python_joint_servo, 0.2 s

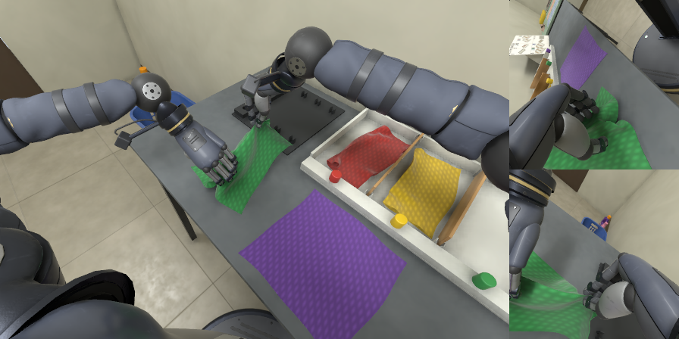R joints 89 3 -84 78 77 -59 18, 539 174 135, 0 1 -100, 51 86 1, 0, tips 16 35 125, 23 47 125, 5 47 125, -13 47 122, -28 49 110. L joints 67 73 -75 114 117 -65 -93, 417 234 51, 27 -14 -95, 47 88 0, 39, tips 15 -20 124, 21 -74 125, 4 -74 125, -13 -75 122, -28 -77 109. Torso joints 592. Base. Head 20 52. Camera 121 26 511, 58 21 -79, 34 -94 0
right.servo_j([1.551, 0.044, -1.474, 1.360, 1.341, -1.028, 0.319])
right.gripper.move(0.000)
right.move_thumb(0.016, 0.035, 0.125)
right.move_index(0.023, 0.047, 0.125)
right.move_middle(0.005, 0.047, 0.125)
right.move_ring(-0.013, 0.047, 0.122)
right.move_little(-0.028, 0.049, 0.110)
left.servo_j([1.164, 1.268, -1.309, 1.991, 2.037, -1.135, -1.617])
left.gripper.move(0.039)
left.move_thumb(0.015, -0.020, 0.124)
left.move_index(0.021, -0.074, 0.125)
left.move_middle(0.004, -0.074, 0.125)
left.move_ring(-0.013, -0.075, 0.122)
left.move_little(-0.028, -0.077, 0.109)
torso.move(0.592)
base.move(0.000, 0.000, 0.000)
head.move(0.348, 0.908)

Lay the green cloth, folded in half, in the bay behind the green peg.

right.move_thumb(0.017, 0.055, 0.118)
right.move_index(0.019, 0.038, 0.121)
right.move_middle(0.004, 0.043, 0.123)
left.servo_j([1.153, 1.259, -1.313, 1.983, 2.028, -1.124, -1.624])
left.gripper.move(0.040)
left.move_little(-0.027, -0.077, 0.109)
